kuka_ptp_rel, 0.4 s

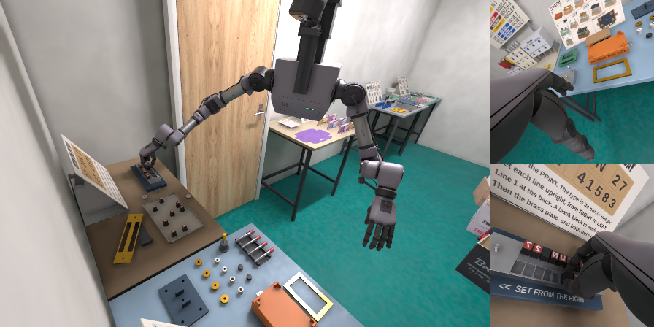R joints -17 56 74 27 -34 53, 355 -725 63, 2 -2 -100, 70 -71 2, 3, tips 14 34 124, 21 59 125, 5 44 63, -12 43 56, -28 40 51. L joints 3 30 117 25 -80 13, 487 386 198, 0 0 -100, -100 0 0, 96, tips 15 12 123, 26 -105 124, 5 -106 125, -16 -106 122, -40 -102 103. Torso joints 594. Base. Camera 1214 162 795, -81 -29 -51, -38 92 8

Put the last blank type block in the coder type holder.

R: PTP_REL {A1 1.09, A2 -0.97, A3 -1.18, A4 -0.10, A5 0.23, A6 -1.34}
R: GRIP(4.0)
R: SET_thumb({thumb_x -2.2, thumb_y -9.3, thumb_z 2.3})
R: SET_index({index_x 1.0, index_y 11.0, index_z 3.1})
L: PTP_REL {A1 0.01, A2 -0.08, A3 0.00, A4 -0.05, A5 -0.01, A6 -0.03}
